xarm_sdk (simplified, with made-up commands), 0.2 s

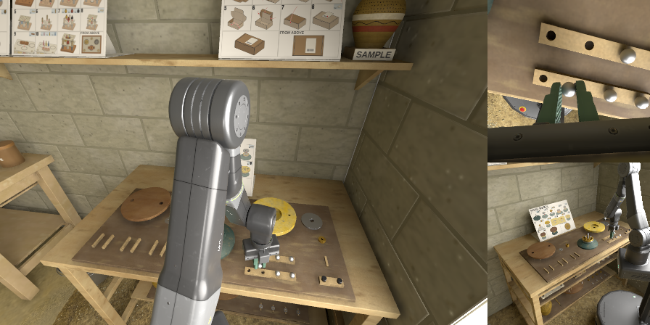R 218 -300 59, 0 0 -100, -35 -94 0, 17. Base. Camera -94 -48 730, 72 -44 -54, -52 -85 0
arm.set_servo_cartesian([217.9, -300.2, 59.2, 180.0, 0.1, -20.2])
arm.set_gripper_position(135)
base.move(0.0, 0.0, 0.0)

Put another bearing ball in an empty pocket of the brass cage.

arm.set_servo_cartesian([258.8, -279.7, 82.4, 180.0, 0.2, -25.1])
arm.set_gripper_position(89)
base.move(0.1, -0.1, 0.0)
